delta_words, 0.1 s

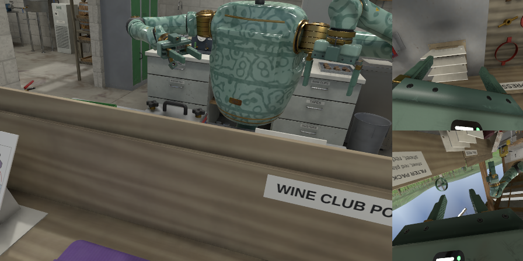R -6 190 961, 60 15 -79, 80 -12 59, 54. L 386 215 810, 0 100 0, 80 0 -60, 110. Base. Camera 527, 3 42 91, 100 -7 0

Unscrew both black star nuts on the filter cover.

R left 6 down 5 away 2 tipaway 3 cw 6 tipright 3 L right 0 B500500500
